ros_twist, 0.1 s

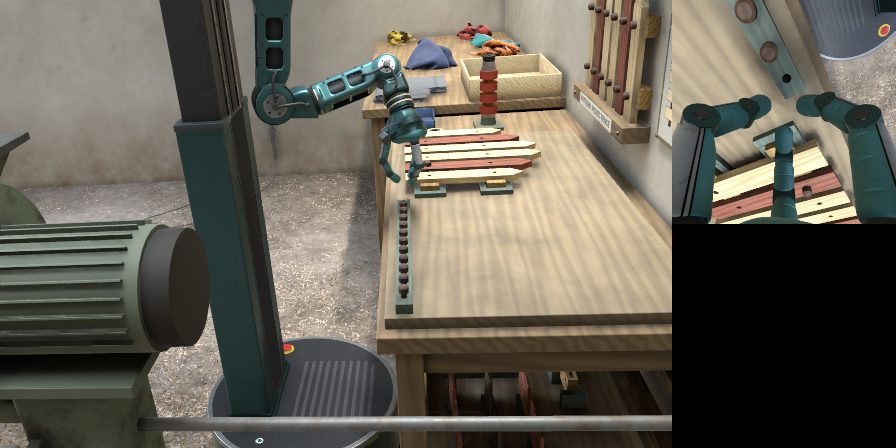R 314 6 868, 0 1 -100, -54 84 1, 27, tips 0 -22 152, 19 11 152, -19 11 152. Base. Camera 347 -1400 1401, -13 90 -42, 99 11 -9

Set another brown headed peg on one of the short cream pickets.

twist: {linear: {x: -0.019, y: -0.110, z: -0.055}, angular: {x: 0.00, y: -0.03, z: -0.05}}
gripper: {position: 0.028}
thumb: {thumb_x: 0.000, thumb_y: 0.000, thumb_z: 0.000}
index: {index_x: 0.000, index_y: 0.000, index_z: 0.000}
middle: {middle_x: 0.000, middle_y: 0.000, middle_z: 0.000}
cmd_vel: {linear: {x: 0.000, y: 0.000}, angular: {z: 0.00}}
